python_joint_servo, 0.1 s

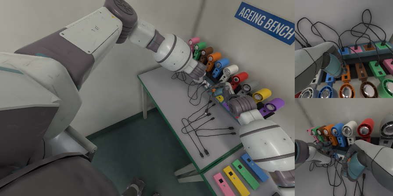R joints 41 33 -49 97 24 -41 84, 742 -19 108, 18 68 -71, 97 -25 0, 0, tips 24 47 133, 28 62 135, 9 56 79. L joints 94 26 -122 83 24 -34 -75, 876 69 131, 98 -15 -11, 13 16 98, 0, tips 22 -44 153, 25 -66 155, 9 -56 79. Torso joints 555. Base. Camera 107 39 743, 48 31 -82, 54 -84 0
right.servo_j([0.723, 0.572, -0.864, 1.690, 0.419, -0.721, 1.460])
right.gripper.move(0.000)
right.move_thumb(0.024, 0.047, 0.133)
right.move_index(0.028, 0.062, 0.135)
right.move_middle(0.009, 0.056, 0.079)
left.servo_j([1.646, 0.454, -2.127, 1.455, 0.421, -0.589, -1.300])
left.gripper.move(0.000)
left.move_thumb(0.022, -0.044, 0.153)
left.move_index(0.025, -0.066, 0.155)
left.move_middle(0.009, -0.056, 0.079)
torso.move(0.555)
base.move(0.000, 0.000, 0.000)

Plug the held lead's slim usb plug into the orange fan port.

right.move_thumb(0.026, 0.056, 0.129)
right.move_index(0.030, 0.053, 0.129)
right.move_middle(0.009, 0.055, 0.079)
left.servo_j([1.645, 0.446, -2.128, 1.444, 0.427, -0.584, -1.303])
left.move_thumb(0.025, -0.060, 0.148)
left.move_index(0.028, -0.049, 0.149)
